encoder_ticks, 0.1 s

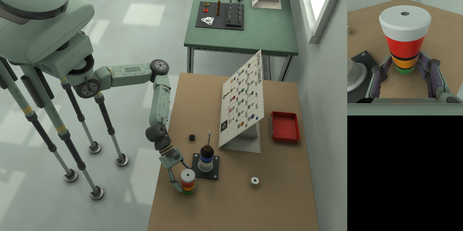R joints -63 76 101 127 153 51 -58, 785 -107 37, 77 -35 -54, -41 -91 0, 66. Torso joints 616. Base. Camera 1019 -577 1147, -32 53 -78, 87 49 -2
1337,2909,3192,3489,3790,2626,1391,66,616,0,0,2048

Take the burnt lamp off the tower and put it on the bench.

1288,2921,3190,3550,3780,2644,1389,78,616,0,0,2048
